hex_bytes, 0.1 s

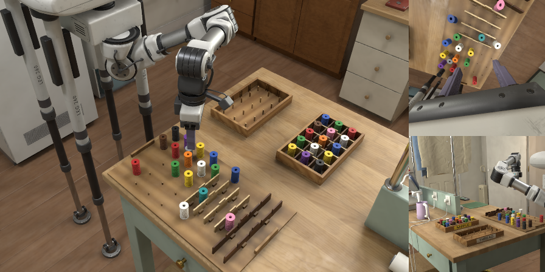R -23 724 773, 0 100 1, -13 0 -99, 65. Base. Camera 1874, 1 69 73, 100 -1 0

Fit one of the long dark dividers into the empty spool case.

8AA87985C7F97F57177D4800800800
